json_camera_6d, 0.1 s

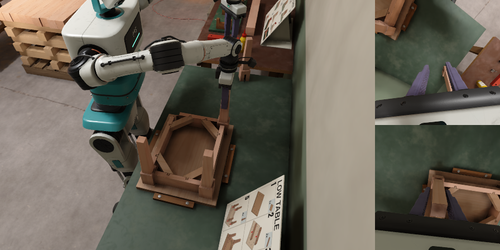R 157 -96 1162, 3 69 72, -26 71 -66, 42. L 196 -398 1282, 3 68 73, -43 -65 62, 47. Base. Camera 1765, -3 -68 -73
{"right": {"position": [0.157, -0.096, 1.162], "rotation": [0.966, 0.167, -0.198, -0.258, 0.705, -0.660], "gripper": 0.042}, "left": {"position": [0.196, -0.398, 1.282], "rotation": [-0.902, 0.331, -0.278, -0.431, -0.651, 0.624], "gripper": 0.047}, "base": [0.000, 0.000, 0.000]}

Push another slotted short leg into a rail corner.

{"right": {"position": [0.156, -0.104, 1.153], "rotation": [0.966, 0.168, -0.197, -0.258, 0.704, -0.662], "gripper": 0.059}, "left": {"position": [0.223, -0.416, 1.299], "rotation": [-0.747, 0.498, -0.440, -0.664, -0.534, 0.524], "gripper": 0.057}, "base": [0.000, 0.000, 0.000]}
